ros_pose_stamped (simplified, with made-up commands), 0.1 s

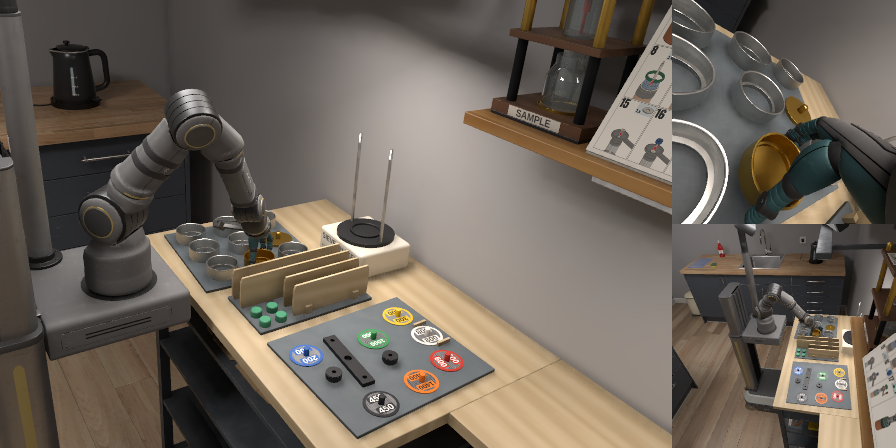R 423 66 872, 0 0 -100, 77 64 0, 80, tips 13 -10 103, 20 84 105, 5 82 105. Base. Camera -255 -1155 1663, 54 72 -44, 82 -56 8
pose: {position: {x: 0.4234, y: 0.0656, z: 0.8720}, orientation: {x: 0.425, y: 0.905, z: 0.000, w: 0.002}}
gripper: {position: 0.0801}
thumb: {thumb_x: 0.0127, thumb_y: -0.0096, thumb_z: 0.1032}
index: {index_x: 0.0200, index_y: 0.0842, index_z: 0.1050}
middle: {middle_x: 0.0052, middle_y: 0.0819, middle_z: 0.1052}
base: {forward: 0.0000, left: 0.0000, turn_left: 0.000}

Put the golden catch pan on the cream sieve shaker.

pose: {position: {x: 0.4231, y: 0.0659, z: 0.8727}, orientation: {x: 0.425, y: 0.905, z: 0.000, w: 0.002}}
gripper: {position: 0.0614}
thumb: {thumb_x: 0.0127, thumb_y: -0.0007, thumb_z: 0.1062}
index: {index_x: 0.0200, index_y: 0.0794, index_z: 0.1060}
middle: {middle_x: 0.0052, middle_y: 0.0791, middle_z: 0.1052}
base: {forward: 0.0001, left: 0.0000, turn_left: 0.000}
